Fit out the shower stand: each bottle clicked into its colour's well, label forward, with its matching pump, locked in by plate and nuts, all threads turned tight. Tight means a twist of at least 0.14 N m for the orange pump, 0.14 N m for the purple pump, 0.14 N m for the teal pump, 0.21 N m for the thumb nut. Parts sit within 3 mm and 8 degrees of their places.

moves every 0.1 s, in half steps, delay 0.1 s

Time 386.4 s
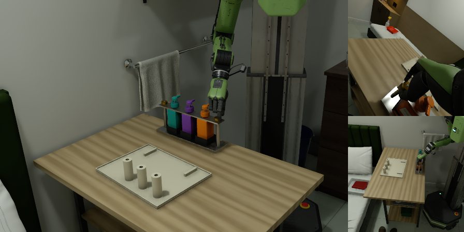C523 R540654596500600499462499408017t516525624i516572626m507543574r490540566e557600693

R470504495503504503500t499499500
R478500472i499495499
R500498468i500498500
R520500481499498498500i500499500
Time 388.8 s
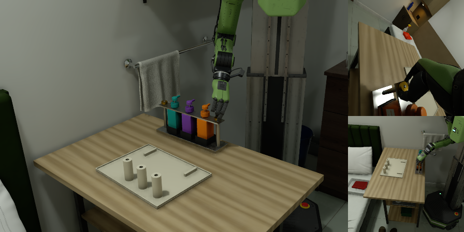C523 R538655595476597501495500400017t515525624i515569625m507543574r490540566e559601691

hold
hold
hold
hold
hold
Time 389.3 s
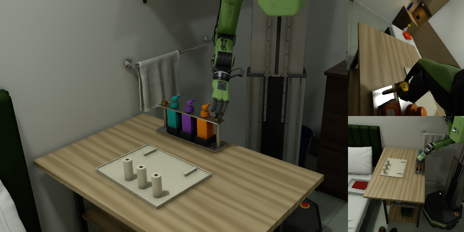C523 R538655595476597501495500400017t515525624i515569625m507543574r490540566e559601691

Rt500505500i500495500
hold
Rt500505500i500495500
Rt500506498i501494498
Rt501516495i502486495m500500497r500500497
Rt502523492i504478492
Rt502523492m500500497r500500497
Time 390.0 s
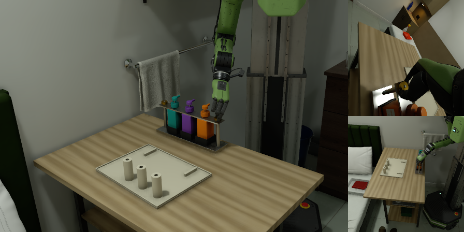C523 R538655595476597501495500400012t516528624i515565625m507544573r490540564e559601691

Rt501524492i503478492m500500497r500500497
Rt501523492m500500497
Rm500500497r500500497
hold
R499498498500508494500m500500497r500501497
R499498498498524484500
